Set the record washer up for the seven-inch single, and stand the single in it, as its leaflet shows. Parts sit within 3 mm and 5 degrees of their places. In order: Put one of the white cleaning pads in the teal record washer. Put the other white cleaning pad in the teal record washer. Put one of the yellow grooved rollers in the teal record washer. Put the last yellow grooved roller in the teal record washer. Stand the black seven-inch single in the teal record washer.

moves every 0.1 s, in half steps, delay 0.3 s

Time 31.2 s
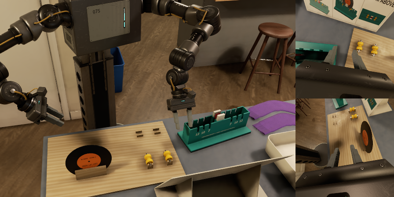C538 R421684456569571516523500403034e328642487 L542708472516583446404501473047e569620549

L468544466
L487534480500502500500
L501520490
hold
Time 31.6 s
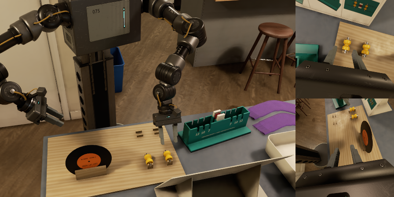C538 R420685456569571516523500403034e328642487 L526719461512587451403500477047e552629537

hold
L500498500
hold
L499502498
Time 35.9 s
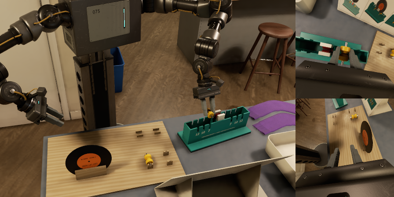C538 R421685456569571516523500403034e328643487 L572704490519587454407500462029e586615570

L503530501
L501536502
L498536501
L500532500
L500530500
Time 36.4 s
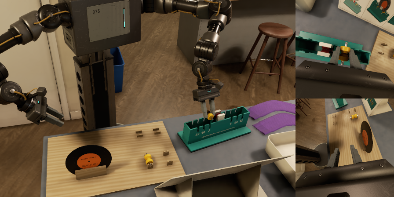C538 R420685456569571516523500403034e328643487 L572708490520587455408501461029e586618569

L500528500
L501526502
L501524502
L500518500
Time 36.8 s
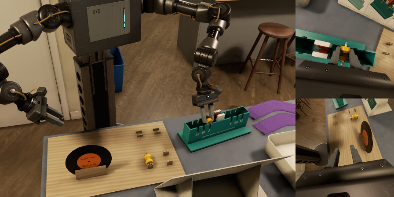C538 R421684456569571516523500403034e328643487 L572714490519587455408501461029e585623568

L500512500
L500506500
hold
hold
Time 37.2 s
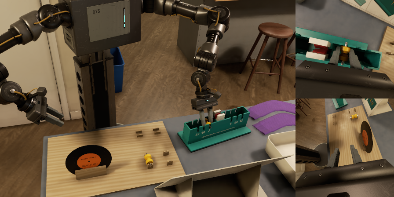C538 R421684456569571516523500403034e328643487 L572720490519587455408500462029e585626568

L500500500500500500514
hold
hold
hold
hold
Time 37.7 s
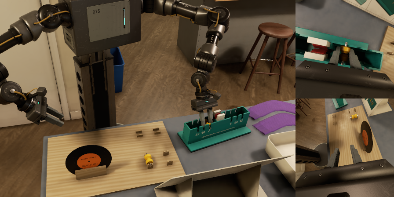C538 R421685456569571516523500403034e328643487 L572721490519587454408501462029e585627568

hold
L497488507
L494470516
L486452523e509462513
L476446522e504458509
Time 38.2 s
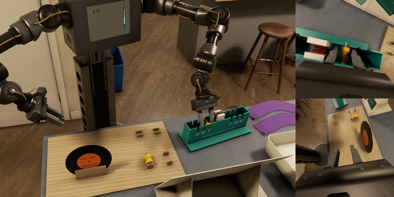C538 R421685456569571516523500403034e328643487 L572721490519587455408501462043e585627568

L459448507500502500500e493464490
L438462485500504500500e476472466
L418474462500506500500
L401484447500508500500
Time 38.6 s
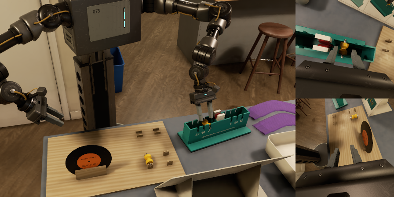C538 R421684456569571516523500403034e328642487 L569712494519587454408500462043e586620570

L394488440500508500500
L394494440500508500500
L397502440500506500500e420506428
L398516442500506500500e413512428
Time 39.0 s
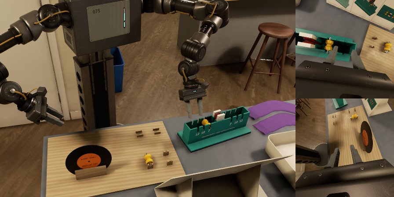C538 R421685456569571516523500403034e328643487 L554706487517587453406500465043e579616560

L400528441500508500500
L401536443500508500500
L404542443500508500500
L406544444498508501500
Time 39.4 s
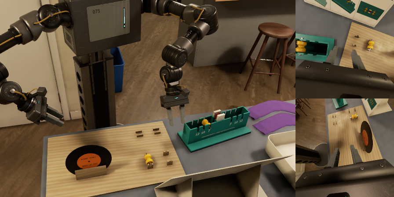C538 R421684456569571516523500403034e328642487 L532707474515587452405500470043e562618544

L419544448498506501500
L442544454
L468540466500502500500
L488532477
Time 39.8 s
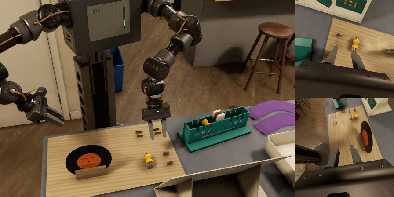C538 R421685456569571516523500403034e328642487 L512715462512587452403500476043e543626533

L500518488
hold
hold
hold
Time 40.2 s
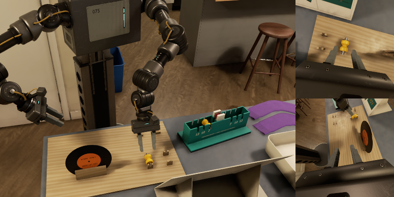C538 R420685456569571516523500403034e328642487 L503723454511587452403500477043e531634529

hold
L503512491
L505526482497502499500
L506534480
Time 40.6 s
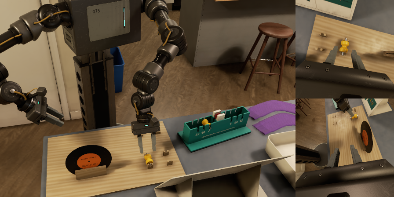C538 R420685456569571516523500403034e328642487 L503724453511587452403500477043e531635529

L503534479
L504530483
L502522489
L501510494
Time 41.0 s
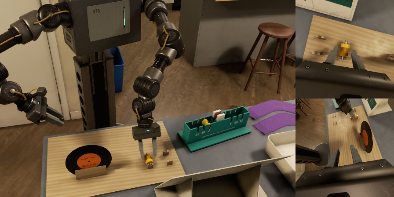C538 R421685456569571516523500403034e328642487 L504729450511586451402500478043e528639529

hold
hold
L500500500
hold
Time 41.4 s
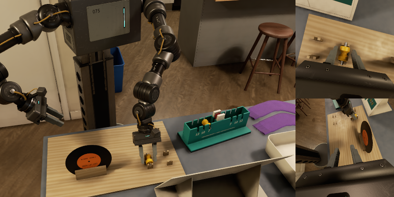C538 R420685456569571516523500403034e328642487 L505733448511586451402500478043e524643529

hold
hold
L501500502500500500460
L501500502500500500460
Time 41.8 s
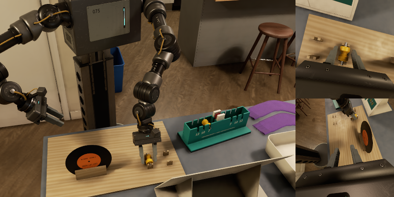C538 R420685456569571516523500403034e328642487 L505733448511586451402500478043e524643529

L500498500500500500460
L500498500500500500461
hold
hold
L503496501
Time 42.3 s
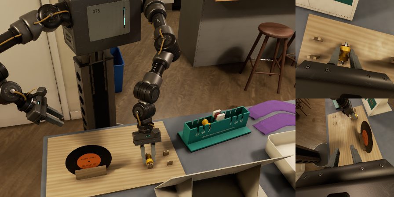C538 R421685456569571516523500403034e328642487 L505733448511586451402500478029e524643529

L507478503
L514456507
L536438519500498500500
L559428533500496500500e580430513
L578422543
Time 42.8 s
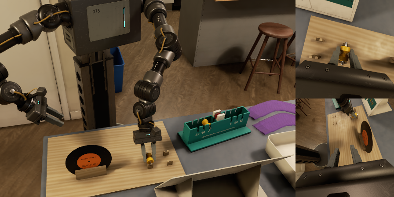C538 R420685456569571516523500403034e328642487 L506730448511586451402500478029e525642529

L590422551501496502500
L597428554501494502500
L602436555
L606448558502496499500
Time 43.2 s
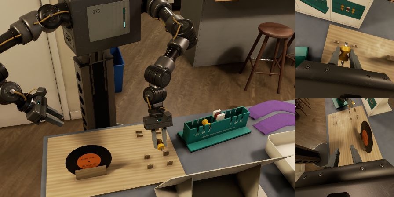C538 R420685456569571516523500403034e328643487 L516718454512586450403500476029e541629532

L613458560502494499500
L614468562501494502500
L614476562501494502500e580474579
L618482564500494500500e573480579
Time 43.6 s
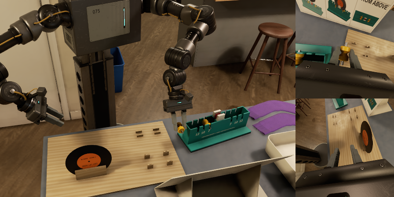C538 R420685456569571516523500403034e328642487 L539703467514586451404500473029e562617543

L618490564500494500500e569490584
L615496564500494500500e563498586
L615502564500494500500e554500584
L614506562500494500500
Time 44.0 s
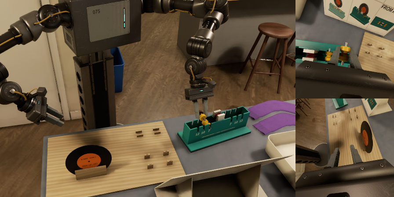C538 R421685456569571516523500403034e328643487 L563698481516586452405500468029e579612560

L610510560500494500500
L592516550
L567522538500496500500
L540520522
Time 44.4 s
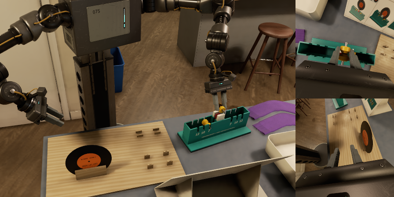C538 R421685456569571516523500403034e328643487 L587699494518586453407500464029e590612578

L517516508
L504508502
hold
hold
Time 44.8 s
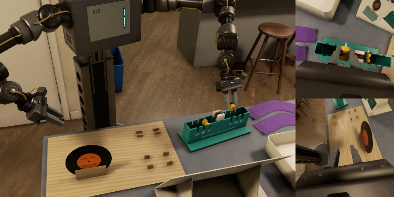C538 R421684456569571516523500403034e328643487 L600703501519586453407500462029e595615589

L500500500
hold
L500506500
L498516501
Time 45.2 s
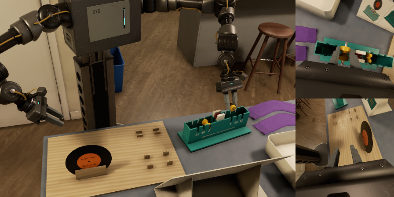C538 R421684456569571516523500403034e328643487 L600704501519586453407500462029e595616589

L498528501
L500536500
L500536500
L500534500
